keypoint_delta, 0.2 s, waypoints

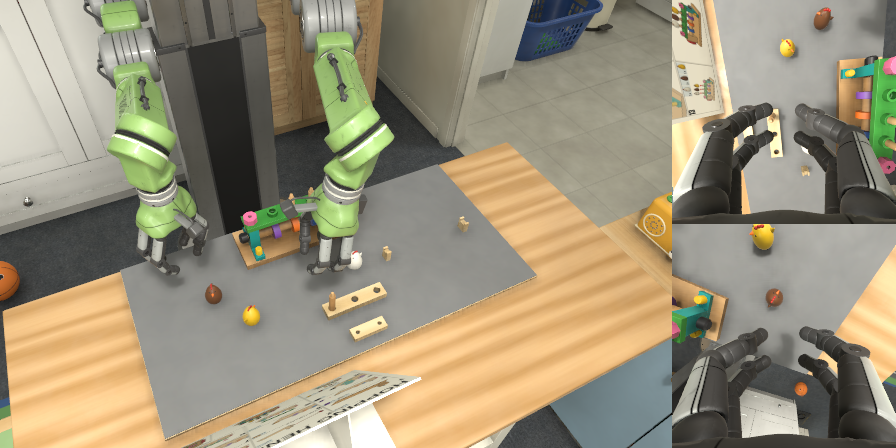R -264 740 578, 0 100 0, -63 0 -78, 34, tips 18 -25 147, 18 25 147, -18 25 147, -18 -24 146. L -16 706 551, -23 97 -6, -34 -2 94, 24, tips 18 20 147, 18 -20 147, -18 -20 147, -18 20 147. Base. Camera 869, 2 75 66, 100 -2 0

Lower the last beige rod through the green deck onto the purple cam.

R500500500498500496503500503t500500500i500500499m500500500r500500500 L510541486493499491504498486i500499500m500500500r500500500 B500500500
